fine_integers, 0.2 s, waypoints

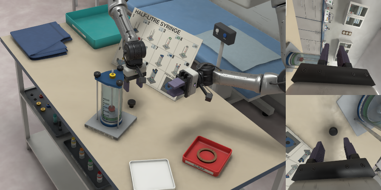R 427 -104 116, 0 -1 -100, 99 -15 0, 56. L 456 152 259, 100 -1 0, 0 0 100, 26. Base. Camera 1433 1037 1191, -55 -59 -59, -76 65 6
42738,-10398,11644,23801,20437,-113,5578,45562,15206,25928,12134,12017,11994,2584,0,0,0

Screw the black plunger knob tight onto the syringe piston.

42698,-10422,8079,23797,20421,-60,5578,45552,15193,25948,12134,12010,11992,2584,0,12,0
